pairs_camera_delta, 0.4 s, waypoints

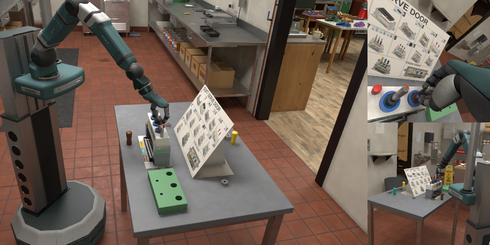R -105 -11 1366, -4 88 48, 91 23 -34, 15, tips 16 30 124, 21 60 125, 4 59 125. Base. Camera 1714, 7 -87 -49

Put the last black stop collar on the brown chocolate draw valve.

position x=+0 y=+9 z=+5 rotation rx=+0.0 ry=+0.0 rz=+0.0 grip=-14 thumb thumb_x=+0 thumb_y=+10 thumb_z=-2 index index_x=-1 index_y=-7 index_z=-2 middle middle_x=+0 middle_y=-4 middle_z=-2 | base forward=+0 left=+0 turn_left=+0.0
